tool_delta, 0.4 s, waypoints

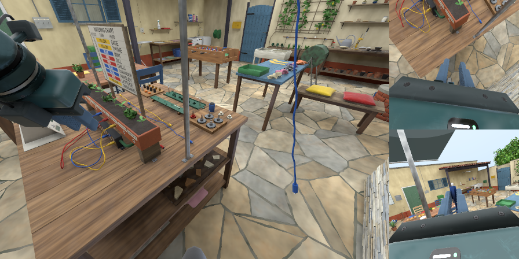R 177 -283 442, -24 -31 92, 97 0 25, 13. L -222 166 254, 0 87 50, 100 0 0, 25. Base. Head 0 35. Camera 579, 0 58 82, 100 0 0

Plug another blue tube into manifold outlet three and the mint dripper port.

R500500500500500500487 L500500500
